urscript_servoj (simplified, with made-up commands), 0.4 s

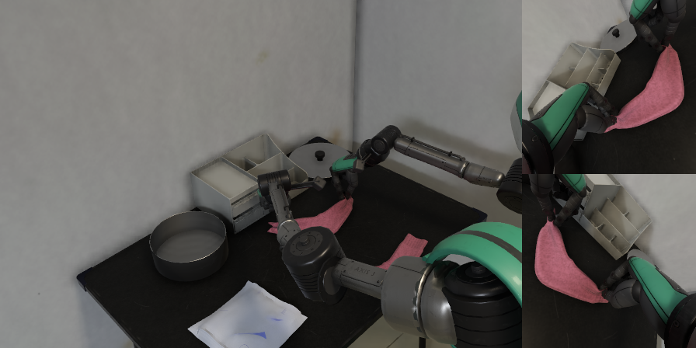R joints 62 4 -32 48 29 -58 -2, 705 -70 779, -1 1 -100, 93 37 0, 0, tips 15 39 124, 24 48 125, 7 49 124, -10 40 64, -21 39 58. L joints 77 19 -73 44 73 -44 -8, 716 120 780, 1 -1 -100, -88 48 -1, 0, tips 15 -38 125, 25 -47 125, 7 -48 126, -10 -40 65, -21 -39 59. Torso joints 218. Base. Camera -215 663 1679, 72 -38 -57, -51 -86 -7
right: servoj([1.0748, 0.0686, -0.5570, 0.8312, 0.5106, -1.0049, -0.0351])
right: rq_move(255)
right: set_thumb([0.015, 0.039, 0.124])
right: set_index([0.024, 0.048, 0.125])
right: set_middle([0.007, 0.049, 0.124])
right: set_ring([-0.010, 0.040, 0.064])
right: set_little([-0.021, 0.039, 0.058])
left: servoj([1.3374, 0.3260, -1.2709, 0.7619, 1.2798, -0.7627, -0.1321])
left: rq_move(255)
left: set_thumb([0.015, -0.038, 0.125])
left: set_index([0.025, -0.047, 0.125])
left: set_middle([0.007, -0.048, 0.126])
left: set_ring([-0.010, -0.040, 0.065])
left: set_little([-0.021, -0.039, 0.059])
set_torso([0.218])
set_base([0.000, 0.000, 0.0000])

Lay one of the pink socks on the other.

right: servoj([1.0604, 0.0913, -0.5530, 0.9224, 0.5054, -1.0706, -0.0073])
right: set_thumb([0.020, 0.074, 0.105])
right: set_index([0.018, 0.030, 0.116])
right: set_middle([0.004, 0.032, 0.115])
right: set_ring([-0.010, 0.040, 0.059])
right: set_little([-0.021, 0.040, 0.054])
left: servoj([1.3486, 0.3820, -1.2727, 0.8709, 1.2511, -0.7996, -0.0626])
left: set_thumb([0.020, -0.076, 0.103])
left: set_index([0.017, -0.030, 0.116])
left: set_middle([0.003, -0.029, 0.113])
left: set_ring([-0.010, -0.040, 0.061])
left: set_little([-0.020, -0.039, 0.055])
set_base([0.000, 0.000, 0.0001])
